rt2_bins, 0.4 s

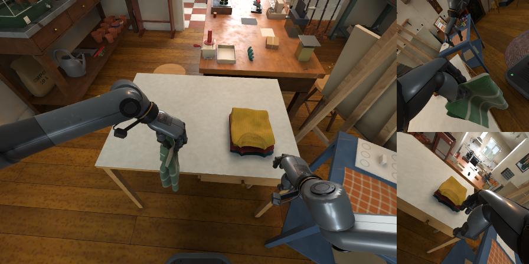R 395 -262 937, 16 -3 -99, 98 -11 17, 50, tips 17 14 124, 27 80 125, 6 80 124, -16 80 121. L 472 79 988, -1 0 -100, 10 99 0, 5, tips 16 -31 124, 24 -53 125, 6 -54 125, -13 -48 121. Base. Head 0 52. Camera 150 0 1494, 60 0 -80, 0 -100 0

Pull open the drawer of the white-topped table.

0 128 128 128 128 128 128 123 128 128 128 128 128 128 128 128 128 128 128 128 128 128 128 128 128 128 255 128 128 128 128 128 128 128 128 128 128 128 128 63 130 114 128 128
